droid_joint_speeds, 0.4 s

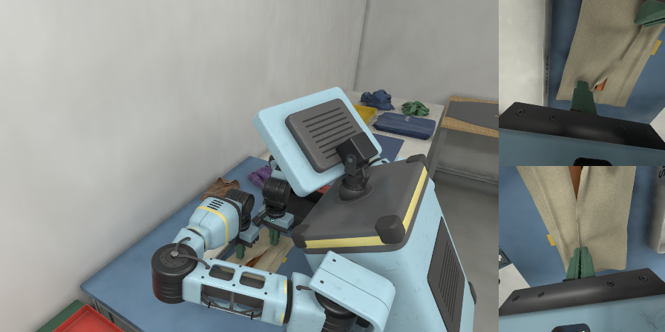R joints 147 18 -115 124 105 -63 6, 365 -47 33, 0 2 -100, 100 0 0, 2. L joints 127 27 -95 115 95 -86 -3, 423 72 40, 0 0 -100, -100 0 0, 0. Torso joints 364. Base. Camera -28 707 821, 47 -72 -50, -84 -54 -1

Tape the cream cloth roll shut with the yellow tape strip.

[0.00, 0.00, 0.00, 0.00, 0.00, 0.00, 0.00, 0.97, -0.04, 0.00, -0.02, 0.07, -0.06, 0.03, 0.07, 1.00, 0.000, 0.000, 0.000, 0.000]
